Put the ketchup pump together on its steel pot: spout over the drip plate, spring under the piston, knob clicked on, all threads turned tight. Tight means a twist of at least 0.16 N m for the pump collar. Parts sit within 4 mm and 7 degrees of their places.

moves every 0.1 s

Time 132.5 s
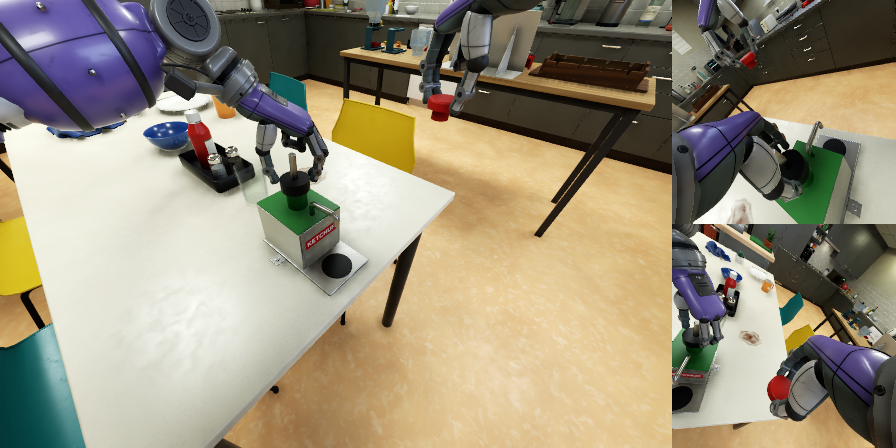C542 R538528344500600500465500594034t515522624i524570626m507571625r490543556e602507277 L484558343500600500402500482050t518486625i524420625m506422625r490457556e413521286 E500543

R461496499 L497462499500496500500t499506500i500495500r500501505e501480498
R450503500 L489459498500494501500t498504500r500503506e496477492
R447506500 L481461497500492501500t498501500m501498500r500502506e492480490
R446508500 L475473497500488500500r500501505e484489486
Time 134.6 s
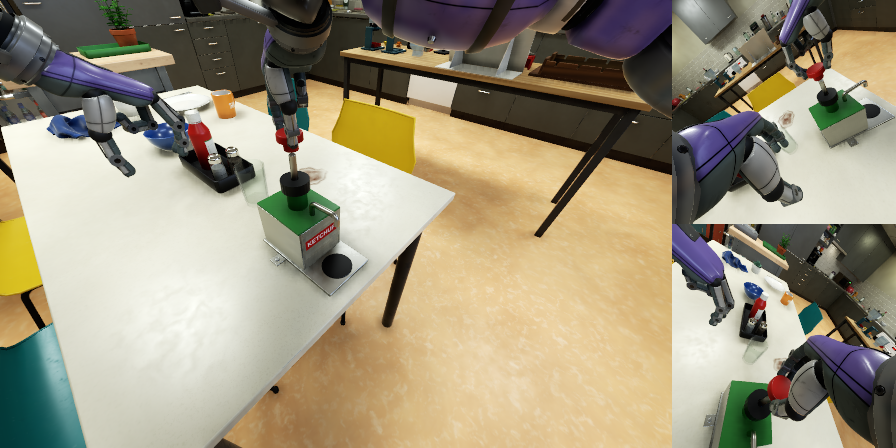C542 R484540343500600500465500594034t515522624i523571626m506571625r490543556e563504294 L434547336499600501442500418060t516491625i524416625m507416625r490460566e385519254 E500543

R501505499
R500505500
R500505500
R500505500
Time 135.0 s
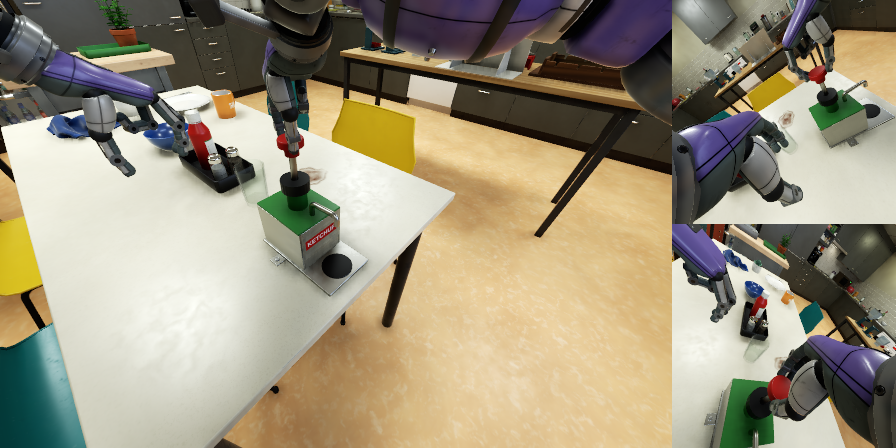C542 R484543343500600500465500594034t515522624i523571626m506571625r490543556e563505294 L434547336499600501442500418060t516491625i524416625m507416625r490460566e385519254 E500543

R500505500
R500505500
R500505500
R500505500
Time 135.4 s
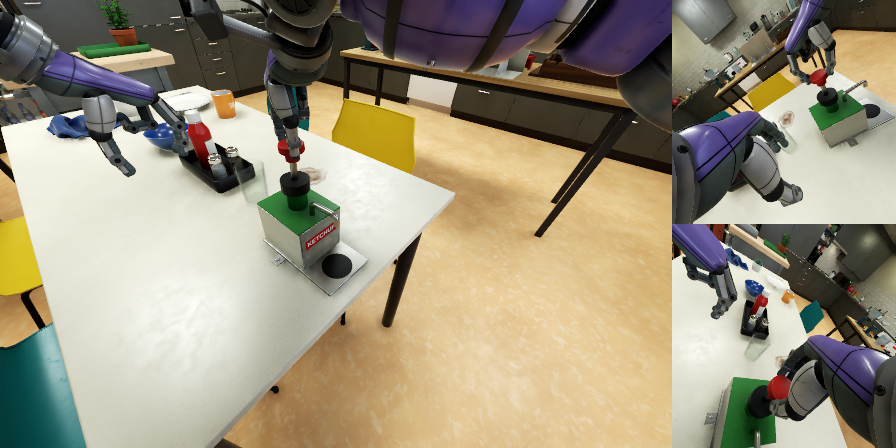C542 R484545343500600500465500594034t515522624i523571626m506571625r490543556e564506295 L434547336499600501442500418060t516491625i524416625m507416625r490460566e385519254 E500543

R500504500
hold
R500500500
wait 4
Rt500518496i499491498
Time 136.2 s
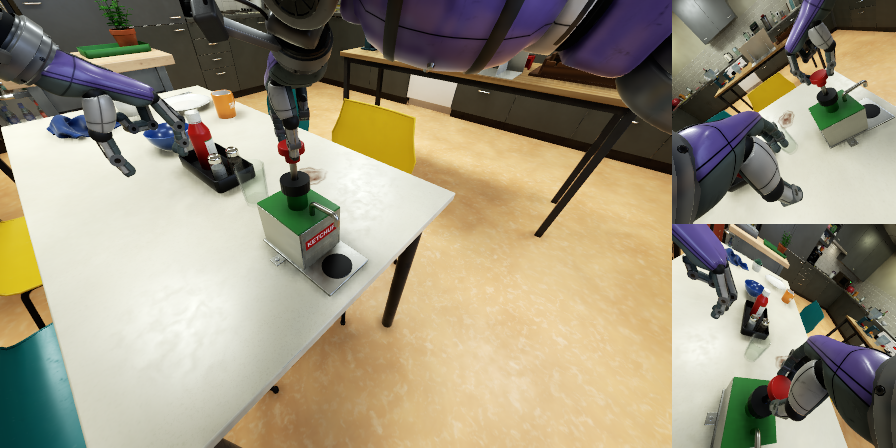C542 R484545343500600500465500594034t515522624i523571626m506571625r490543556e564506295 L434547336499600501442500418060t516491625i524416625m507416625r490460566e385519254 E500543

Rt500517496
Rt500508499i500496499m500496499
Rt501500500i500501500m500500501
Rt500499500m500501500
